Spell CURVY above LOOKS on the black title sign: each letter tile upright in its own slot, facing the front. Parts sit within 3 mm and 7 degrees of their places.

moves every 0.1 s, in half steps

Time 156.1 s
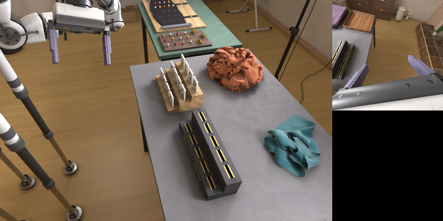C546 R447581362508569428416465457110e444601470

hold
Re492480515
Re480456540
Re468428554
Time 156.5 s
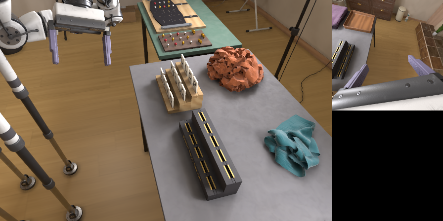C546 R447581361508569428416465457110e442597473

hold
Re458420552
R501502501e450404552
Re430366565
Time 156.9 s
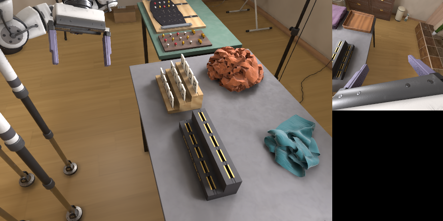C546 R448581361508570429416466457110e437585481

Re430378551
Re457428521
hold
hold
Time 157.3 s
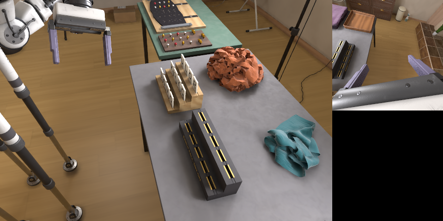C546 R447581361508569428416466458110e426567488

hold
B502501500
B510504500
B523509500
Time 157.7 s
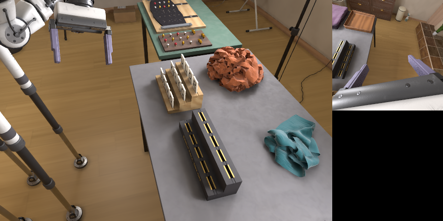C546 R448580362508570429416466458110e427567489

B537514500
B548519500
B556522500
B561524499
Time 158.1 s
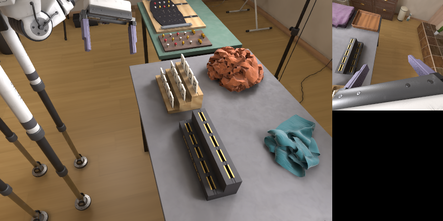C546 R463581375508570429416466457110e441567501

B563524499
B561524499
B556522500
B548519500
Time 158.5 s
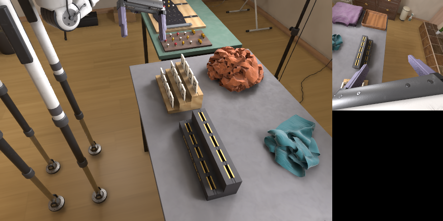C546 R485581394507569428416465458110e462567518

B538515500
B526510500
B513505500
hold
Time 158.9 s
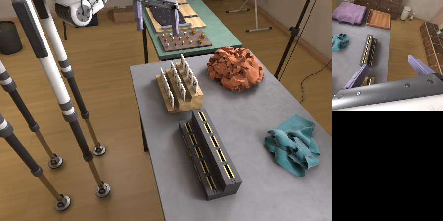C546 R493581400507569428416465458110e472567526

hold
hold
hold
hold
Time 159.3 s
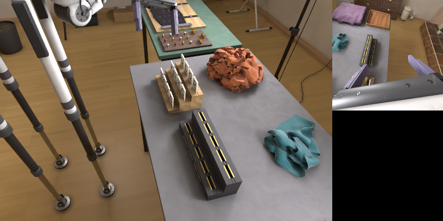C546 R492581400508569428416466458110e471567526

hold
R503502521504502496460
R511506547510506493460
R515514578515510489460
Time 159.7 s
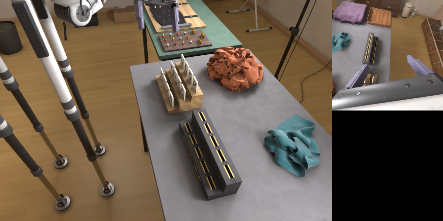C546 R493581406508572431414470458099e469568528

R516524597519514488460
R514540607519514488460
R510550605519514488460
R505562599519514488460
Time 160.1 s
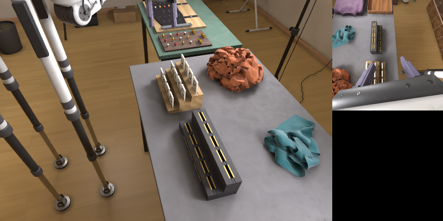C546 R496590427509580440408483464063e460577537

R502570591519512491460
R500580582517512492466
R497586576514510492500
R496590569513510493500
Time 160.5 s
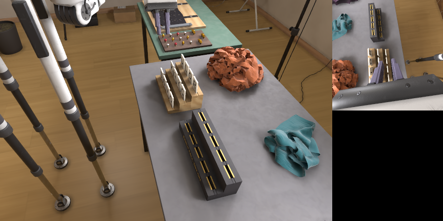C546 R496604441509585447405491469022e448587545

R495594562512508495500
R494598555512508495500
R492602548510508496500
R494604541509506498500
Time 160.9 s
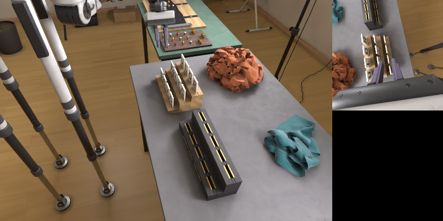C546 R495626454509588454403497475022e437599548

R496604534507506496500
R496598528506504497500e459554500
R495588521504502499500
R498570513
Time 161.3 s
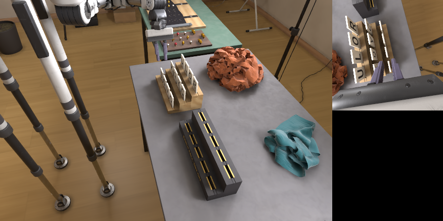C546 R494646459510589456403499477022e428610549

R500548506
R500524503501500499500
hold
hold
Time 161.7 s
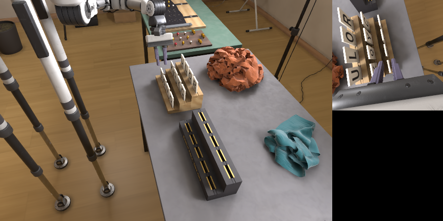C546 R494650460510590457403500478022e426613548

hold
R500514506
R500530511
R501540513
R501540510
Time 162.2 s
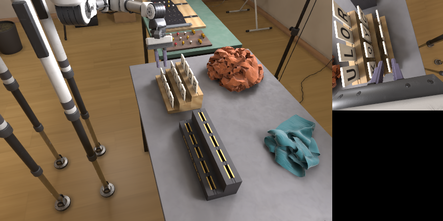C546 R494654461510590457403500478022e423615548

R500540506
R500540503
R500534500
R500524500
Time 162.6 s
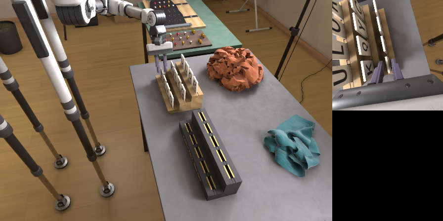C546 R494663462510590457403500478022e421618547

R500512500
hold
hold
R500500500500500500478
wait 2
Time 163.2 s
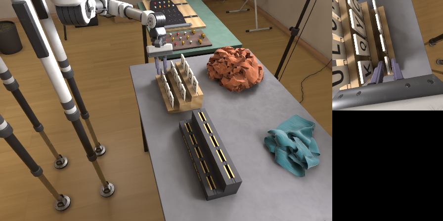C546 R494664462510590457403500478022e421619547

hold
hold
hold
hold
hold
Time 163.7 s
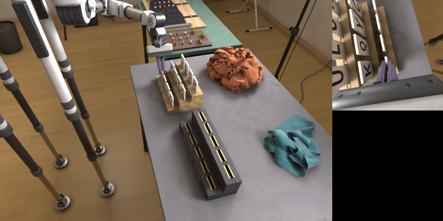C546 R494664462510590457403500478005e421619547

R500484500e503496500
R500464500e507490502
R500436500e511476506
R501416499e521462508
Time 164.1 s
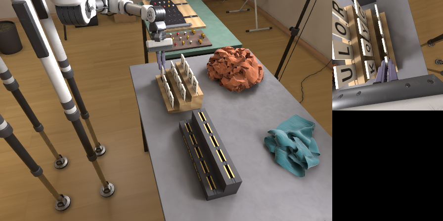C546 R494655462510590457403500477006e422617548

R505414487e535458506
R508426468
R517448436501500501500
R526468408
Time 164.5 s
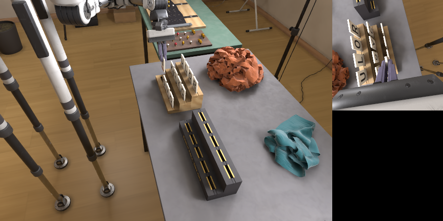C546 R496642453509590458403500478005e433608548

R530486391503500500500
R533494388503500500500
R530498388
R533500388501500499500
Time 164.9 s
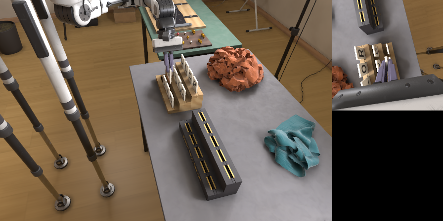C546 R503641431509591459402499478005e459603538

R531502387503500500500e612488415
R531502387503500500500e604492406
R530500388503500500500
R531500389
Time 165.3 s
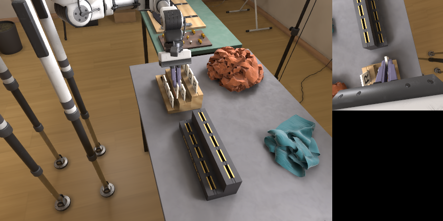C546 R509641408508592462402499478005e481600519

R533500388501500499500
R533500388501500499500
R533500388503500500500
R533500388503500500500
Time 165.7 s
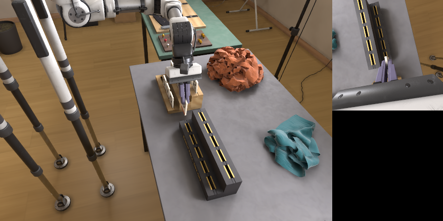C546 R514641388508593463402499478005e494597498

R533502388
R531500389501500499500
R531500389503500497500
R533500388
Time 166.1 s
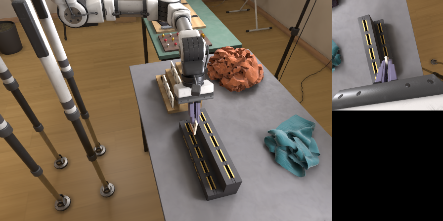C546 R521641362508593465402500478005e501594474

R533504388503498500500
R534506390
R534510390503500500500
R534518392
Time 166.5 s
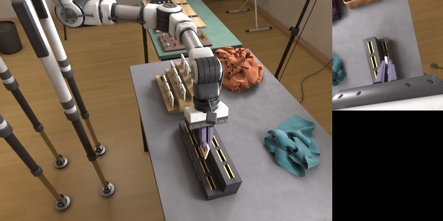C546 R527642339507594467402499478005e501593449

R531530406501500499500
R524540426
R517540457
R509536481
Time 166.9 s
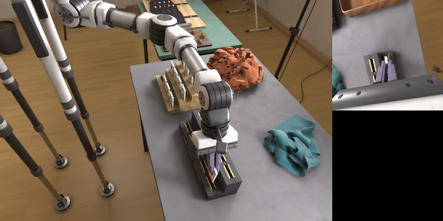C546 R531650326507594468403500478005e496595430

R506522497
hold
hold
hold
R506520500
